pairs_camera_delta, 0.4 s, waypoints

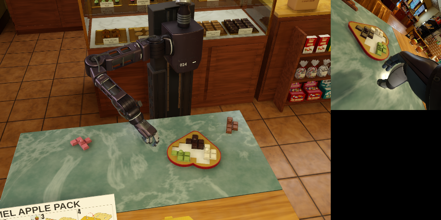R -67 137 1305, 1 78 63, 86 31 -40, 32, tips 13 17 104, 20 61 106, 5 62 106, -8 33 54, -18 33 50. Camera 1007, 0 -77 -64

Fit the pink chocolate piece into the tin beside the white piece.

position x=-96 y=-10 z=+12 rotation rx=+0.5 ry=+23.0 rz=+18.8 grip=-1 thumb thumb_x=+0 thumb_y=-1 thumb_z=+0 index index_x=+0 index_y=+0 index_z=+0 middle middle_x=+0 middle_y=+1 middle_z=+0 ring ring_x=+0 ring_y=+0 ring_z=+1 little little_x=+0 little_y=-1 little_z=+0
